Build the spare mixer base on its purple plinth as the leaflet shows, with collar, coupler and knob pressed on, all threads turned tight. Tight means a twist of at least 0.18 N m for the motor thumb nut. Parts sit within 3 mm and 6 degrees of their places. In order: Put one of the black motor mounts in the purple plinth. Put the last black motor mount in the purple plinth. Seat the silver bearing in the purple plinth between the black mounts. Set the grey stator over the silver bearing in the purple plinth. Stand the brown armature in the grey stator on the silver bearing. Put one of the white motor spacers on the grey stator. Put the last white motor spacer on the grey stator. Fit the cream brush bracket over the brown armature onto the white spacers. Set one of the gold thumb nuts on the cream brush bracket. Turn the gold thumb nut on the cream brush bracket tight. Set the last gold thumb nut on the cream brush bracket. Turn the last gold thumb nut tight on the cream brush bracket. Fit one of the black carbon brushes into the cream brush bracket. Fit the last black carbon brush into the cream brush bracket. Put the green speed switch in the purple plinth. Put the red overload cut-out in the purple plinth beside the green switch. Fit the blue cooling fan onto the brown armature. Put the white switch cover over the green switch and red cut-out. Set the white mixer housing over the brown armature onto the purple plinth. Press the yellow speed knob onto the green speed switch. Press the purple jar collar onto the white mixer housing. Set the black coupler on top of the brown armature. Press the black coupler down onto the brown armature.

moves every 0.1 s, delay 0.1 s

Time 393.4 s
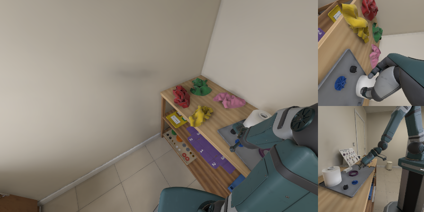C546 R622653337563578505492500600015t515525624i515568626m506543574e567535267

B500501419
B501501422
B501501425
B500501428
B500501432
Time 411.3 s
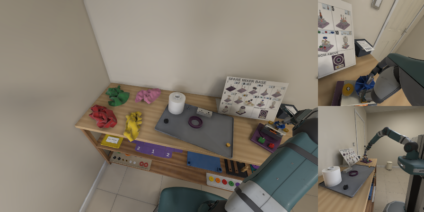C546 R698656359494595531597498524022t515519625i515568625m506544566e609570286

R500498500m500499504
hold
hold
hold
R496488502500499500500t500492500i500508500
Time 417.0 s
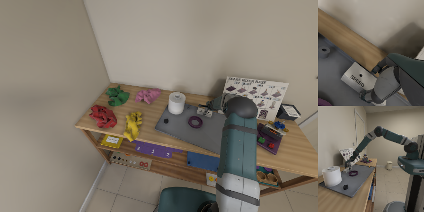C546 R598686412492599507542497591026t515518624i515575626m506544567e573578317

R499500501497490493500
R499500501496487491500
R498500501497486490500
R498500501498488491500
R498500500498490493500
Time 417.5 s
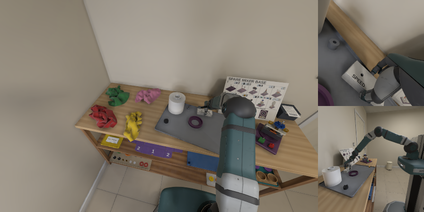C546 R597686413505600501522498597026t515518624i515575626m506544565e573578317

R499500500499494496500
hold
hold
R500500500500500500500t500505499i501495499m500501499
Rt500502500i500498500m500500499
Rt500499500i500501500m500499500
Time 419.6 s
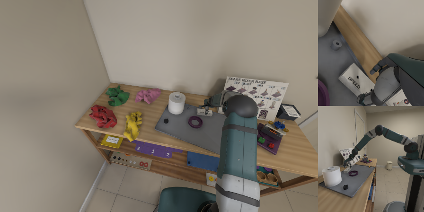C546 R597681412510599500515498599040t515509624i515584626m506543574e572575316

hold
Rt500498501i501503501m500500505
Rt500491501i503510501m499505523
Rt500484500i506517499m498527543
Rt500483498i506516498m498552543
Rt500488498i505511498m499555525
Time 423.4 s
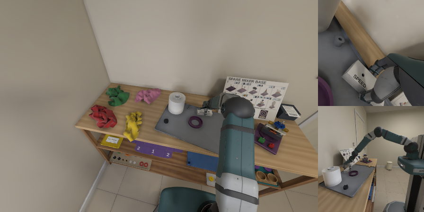C546 R597687413510600500516498599043t515517625i524574626m507575626e572579318

Rt502525494i499489497m499490497
Rm499490497
Rt502524494i499487497m499488497
hold
hold
R501487499
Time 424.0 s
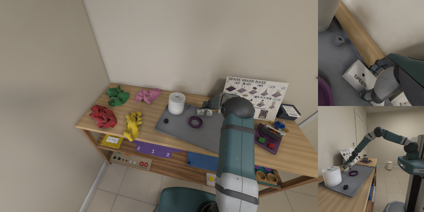C546 R597687413510600500516498599040t515519624i524574625m506574625e572579318

R504474497500501500500
R512466489500503500500
R521466481499504500500
R530475474499506500500
R536487469500508500500
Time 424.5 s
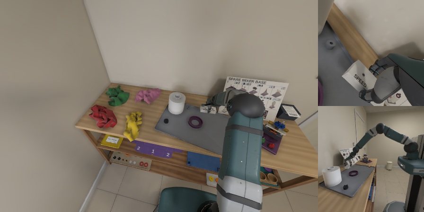C546 R602674409510599500519498598040t515519624i524574625m506574625e573569312

R539494467500508500500
R540496466499508500500
R540496466499509500500
R540496466500509500500
R540496466500509500500
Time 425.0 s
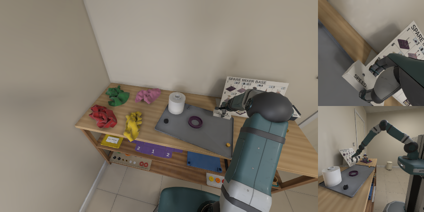C546 R622669391509600498534498594040t515519624i524574625m506574625e580561302

R540496466499509500500
R540497465499508500500
R541496465499509499500
R540496465500509500500
R540496465500509500500
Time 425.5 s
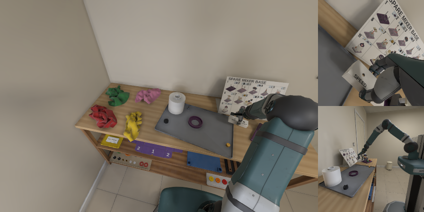C546 R643667373509600496549499587040t515519624i524574625m506574625e587557294

R540496466499509500500
R540496465499509500500
R540496465500509500500
R540497465500509499500
R537500468500508499500
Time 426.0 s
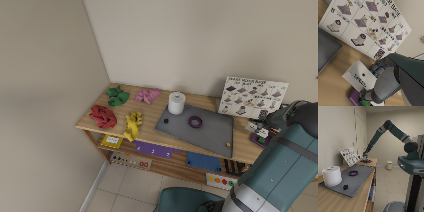C546 R664665354508600495564499577040t515519624i524574625m506574625e595556286

R532504472500507500500
R522511480500505500500
R513515488500503500500
R506510494
hold
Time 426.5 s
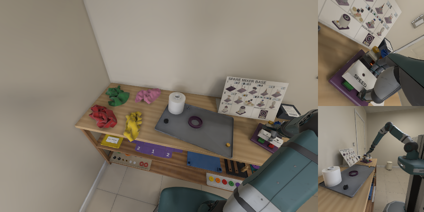C546 R677669342508600494572499570040t515519624i524574625m506574625e602559282

R500500499
hold
hold
R501502500
R501504501500500499500
R501505502
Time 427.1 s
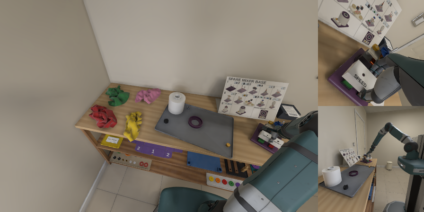C546 R678670341508599494572499569040t515519624i524574625m506574625e602560282

R501505502501500499500
R501505501
R500506500
R500505500
R500505500
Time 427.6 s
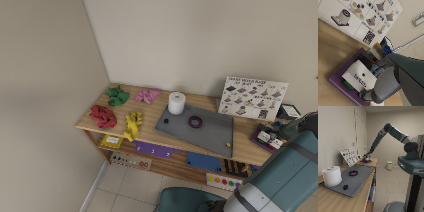C546 R679673342509599495572497569040t515519624i524574625m506574625e604562283

R500505500
R500505500
R500504500
R500505499
R500505499
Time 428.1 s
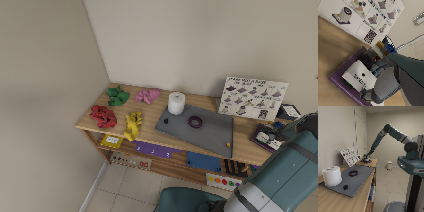C546 R679676342509599495572497569040t515519624i524574625m506574625e604563284

R500505500
R500505500
R500505500
R500505500
R500504500
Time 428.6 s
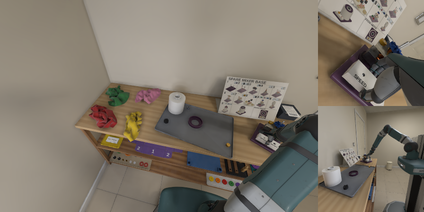C546 R679679342509599494572497569040t515519624i524574625m506574625e606565285

R500504500
R500505500
R500506500
R500505500
R500503500t503524494i498486497m500488496
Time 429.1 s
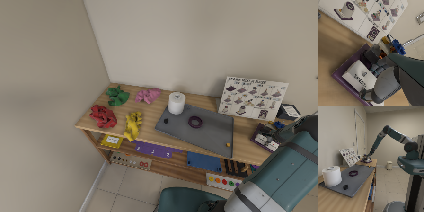C546 R679682342509599494572497569040t515519624i524574625m506574625e606567285

hold
hold
Rt502515497i499492499m500493498
Rt500503500i500499500m500499500
Rt500498500i500502500m500502500
Rt500497500i500504500m500504500
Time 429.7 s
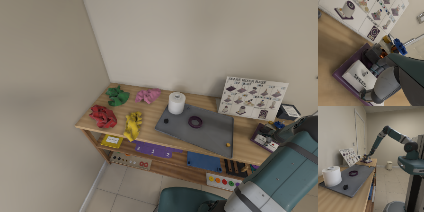C546 R679682342509599494572497569042t515518624i523575625m507575625e607567286

Rt500496500i500504500m500504500
hold
hold
hold
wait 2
R499485501t500491500i500509500m500509500
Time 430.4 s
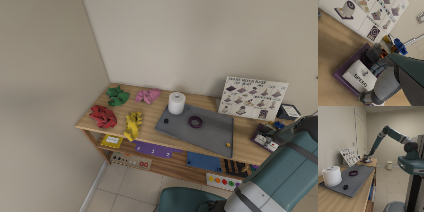C546 R679682342509599494572497569051t515513625i523579625m507579625e607567286

R496471503500499500500t500489500i500512500m500512500
R484464508500497501500
R473464515500496501500
R464473522500494501500
R457484527501492501500
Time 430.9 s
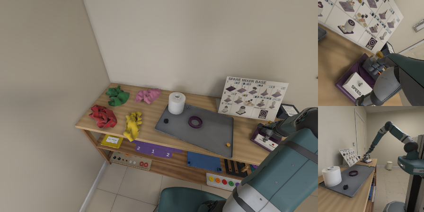C546 R671667347509600495569497573073t515503625i524591625m507591625e599558283

R454490529501492501500
R453492529501492501500
R452492529500491501500
R453492529500491501500
R452492529501491501500
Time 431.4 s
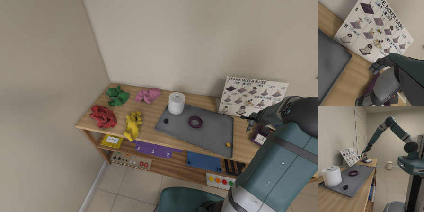C546 R646661362508600498556497583073t515503625i524591625m507591625e587552286

R452492529501491501500
R452492529500491501500
R452492529500491501500
R452492529501491501500
R452492529501492501500
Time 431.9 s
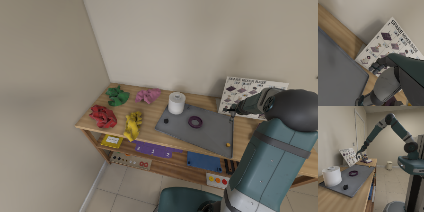C546 R624657376507600499543497590073t515503625i524591625m507591625e577549290

R452491529501492502500
R452492529500491501500
R452492529500491501500
R452492529501492501500
R451492528501492501500
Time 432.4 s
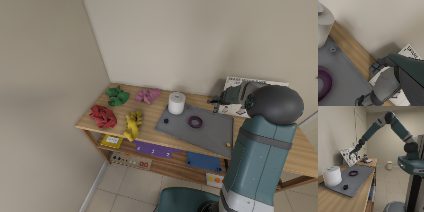C546 R596653393505600501526497597073t515503625i524591625m507591625e568549294

R451492528500492501500
R452492528500492501500
R453492528501493501500
R452491528501493502500
R452491528500493501500
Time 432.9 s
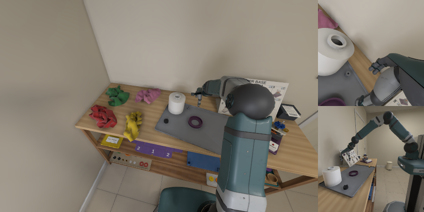C546 R571648408503600503511497599073t515503625i524591625m507591625e560553301

R452492528500493501500
R453493527501494501500
R457494525501494501500
R462496522500495501500
R471501516500497501500
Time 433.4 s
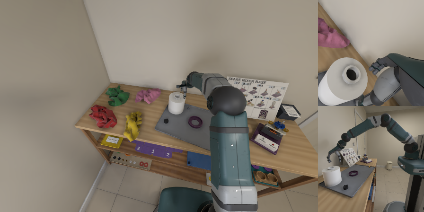C546 R549644422501600503500497600073t515503625i524591625m507591625e551561309

R481505511501498501500
R491504505
hold
hold
R499500500
